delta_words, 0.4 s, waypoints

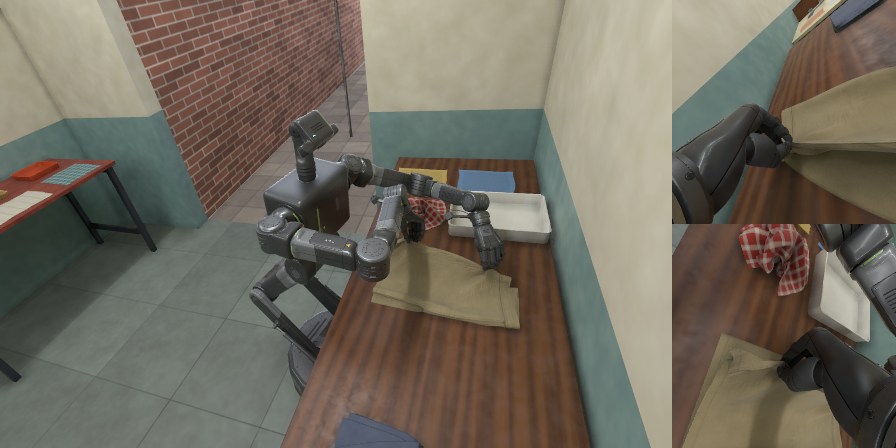R 156 878 1070, -5 94 -33, 63 29 72, 0, tips 15 47 122, 16 59 125, 3 54 124, -12 52 122, -28 53 109. L 391 900 920, 5 96 -28, -4 29 96, 0, tips 16 -46 122, 22 -57 125, 4 -53 124, -12 -50 121, -27 -52 109. Base. Camera 986, -8 58 81, 99 13 0

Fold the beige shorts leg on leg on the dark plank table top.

R left 6 up 41 near 21 tipaway 1t504525485i503480492m501493497r500500500 L left 3 up 29 near 21 tipaway 1t503476487i498519492m501506496r500499500l500500500 B500500500
